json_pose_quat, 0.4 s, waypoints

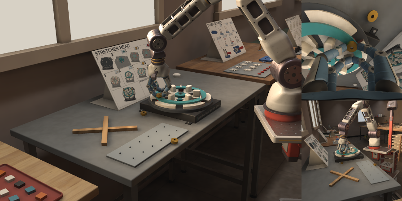R 838 -47 93, -4 -23 -97, 98 -18 1, 20, tips 18 -18 145, 18 18 146, -18 5 141, -18 -5 141. Base. Camera 771 1427 584, 7 -94 -34, -100 -7 -2
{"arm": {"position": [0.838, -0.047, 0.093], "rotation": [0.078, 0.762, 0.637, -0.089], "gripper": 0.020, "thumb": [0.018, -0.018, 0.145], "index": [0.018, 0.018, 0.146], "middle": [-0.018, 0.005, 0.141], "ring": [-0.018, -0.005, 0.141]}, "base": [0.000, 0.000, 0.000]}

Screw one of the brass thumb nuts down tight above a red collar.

{"arm": {"position": [0.835, -0.045, 0.094], "rotation": [0.071, 0.805, 0.582, -0.095], "gripper": 0.006, "thumb": [0.018, 0.005, 0.134], "index": [0.018, -0.016, 0.127], "middle": [-0.018, -0.015, 0.129], "ring": [-0.018, 0.017, 0.128]}}
